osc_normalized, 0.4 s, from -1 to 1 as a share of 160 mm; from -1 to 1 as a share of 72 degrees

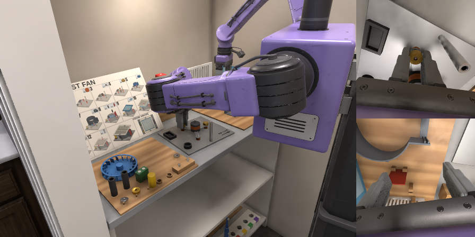R 432 -362 172, 0 0 -100, 0 100 0, 94. L 498 -77 39, 0 0 -100, -8 -100 0, 24. Base. Camera -16 702 522, 51 -74 -44, -84 -55 -5

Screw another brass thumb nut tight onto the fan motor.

[0.000, 0.000, 0.000, 0.000, 0.000, 0.000, -1.00, -0.004, 0.001, -0.001, 0.000, 0.000, -0.655, 1.00, 0.000, 0.000, 0.000]
